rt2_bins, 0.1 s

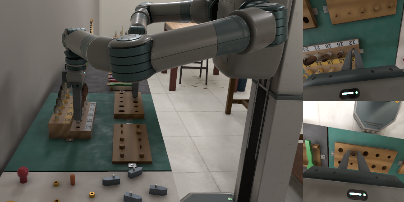R 422 -224 44, 0 0 -100, -1 100 0, 29. L 630 113 74, 0 0 -100, -1 100 0, 11. Base. Camera 489 1169 522, -10 -93 -34, -100 8 5

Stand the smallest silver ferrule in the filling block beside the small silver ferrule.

0 128 128 128 128 128 128 197 129 128 125 128 128 128 255 128 128 128
